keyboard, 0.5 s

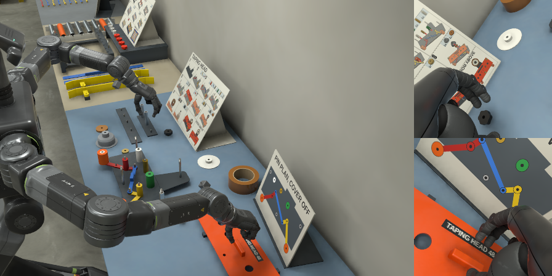R 108 989 915, 0 100 0, 93 0 38, 38, tips 15 20 124, 24 73 125, 6 73 125, -10 40 66, -21 39 60. L -242 910 1525, 1 100 0, -99 1 12, 42, tips 15 -18 124, 24 -75 125, 6 -76 125, -10 -40 66, -21 -39 60. Base. Camera 1063, 0 56 83, 100 -1 0

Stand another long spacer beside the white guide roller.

L> a24 f11 w110 q14 x1
